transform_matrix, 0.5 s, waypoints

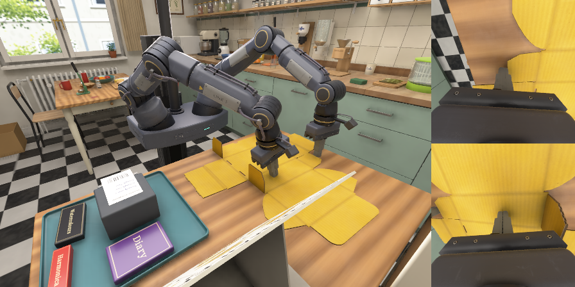R 620 24 16, 2 28 -96, -6 -96 -28, 0. L 638 242 14, 3 2 -100, -20 -98 -3, 0. Base. Camera 947 -425 419, -72 50 -49, 58 81 -2
right matrix: 0.998 -0.063 0.021 0.620 -0.066 -0.959 0.277 0.024 0.003 -0.278 -0.961 0.016; gripper: 0.000
left matrix: 0.979 -0.199 0.034 0.638 -0.200 -0.980 0.022 0.242 0.029 -0.028 -0.999 0.014; gripper: 0.000
base: 0.000 0.000 0.000

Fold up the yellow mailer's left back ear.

right matrix: 0.998 -0.063 0.020 0.619 -0.066 -0.959 0.275 0.025 0.001 -0.276 -0.961 0.009; gripper: 0.005
left matrix: 0.967 -0.030 0.253 0.632 0.016 -0.984 -0.178 0.216 0.254 0.176 -0.951 0.053; gripper: 0.001
